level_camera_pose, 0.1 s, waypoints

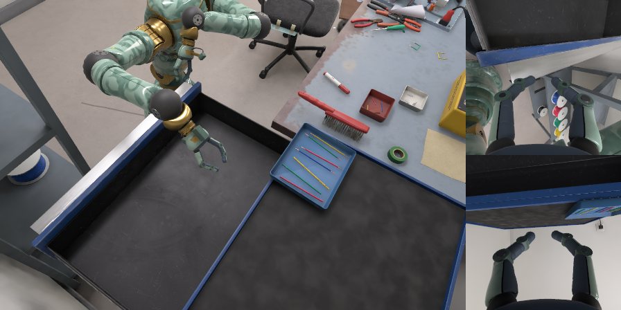R 10 613 361, 68 57 -47, 57 0 82, 18, tips 0 -15 97, 0 14 97. L -111 701 711, -20 78 -59, -58 -58 -58, 18, tips 0 15 97, 0 -14 97. Camera 848, 6 84 53, 100 -7 0
R503653340568557453557500582018t500500500i500500500 L472675428480578441442442442018t500500500i500500500

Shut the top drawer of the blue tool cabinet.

R498653340568556452557500582019 L464683433475579445447441439018
